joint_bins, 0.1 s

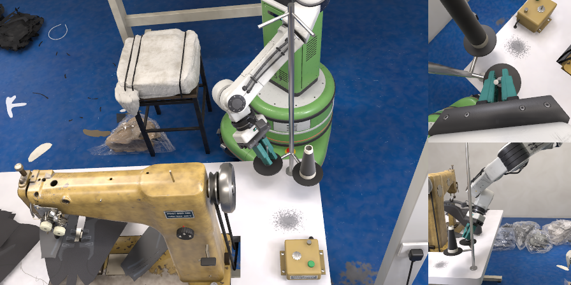R joints -111 78 123 108 -30 -76 64, 487 423 138, -6 57 -82, 99 10 0, 13. Torso joints 572. Camera 1032 990 1230, -34 -52 -78, -73 67 -13

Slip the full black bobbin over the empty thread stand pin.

127 133 124 140 124 119 125 145 128
